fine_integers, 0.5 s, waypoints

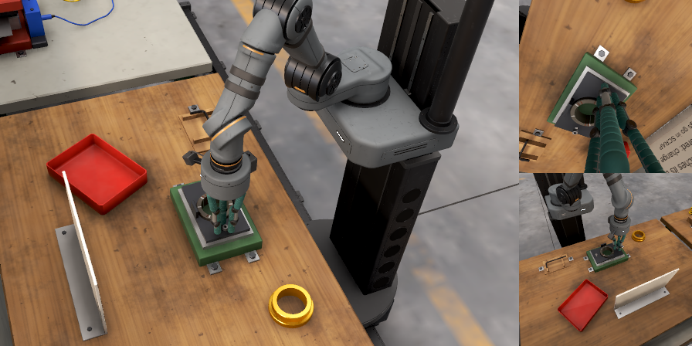R 483 201 70, 0 0 -100, 21 98 0, 19. Base. Camera 820 1041 1209, -30 -61 -73, -92 38 6
48301,20089,7000,-3362,-31214,13,1939,0,0,0

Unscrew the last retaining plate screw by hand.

48173,20135,7001,-19042,-25034,29,1993,6,0,1
